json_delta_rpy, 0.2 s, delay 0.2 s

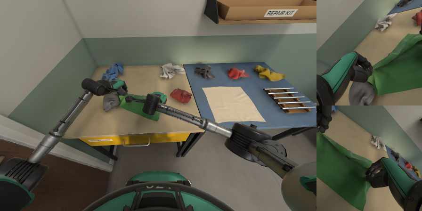R 498 13 818, 14 -2 -99, 97 -22 14, 0, tips 16 47 121, 21 59 126, 4 56 124, -13 52 121, -28 55 109. L 564 203 842, 16 -5 -99, -95 24 -17, 0, tips 16 -47 121, 21 -60 126, 4 -52 124, -12 -50 122, -28 -52 109. Base. Head 0 46. Camera 128 0 1300, 61 0 -79, 0 -100 0

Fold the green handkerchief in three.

{"right": {"position": {"x": 0.9, "y": -1.5, "z": 10.3}, "rotation": {"roll": -0.2, "pitch": -0.6, "yaw": 0.3}, "middle": {"middle_x": 0.4, "middle_y": -1.1, "middle_z": -0.2}}}
